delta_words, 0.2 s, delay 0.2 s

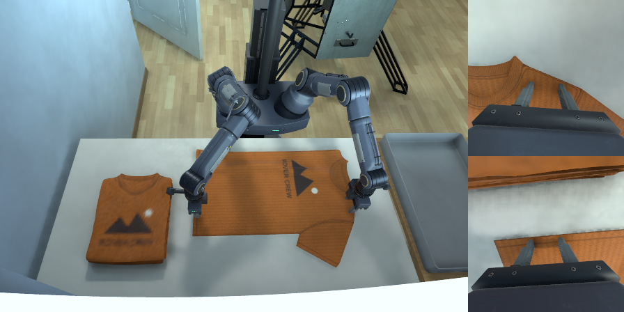R -109 1117 472, 0 100 0, -3 0 100, 50. L 518 1118 502, 0 100 0, 3 0 -100, 50. Base. Camera 1132, 3 84 55, 100 -3 0

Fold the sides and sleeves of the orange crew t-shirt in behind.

R down 2 away 1 tipaway 0 close 2 L down 3 tipaway 0 close 4 B500500500
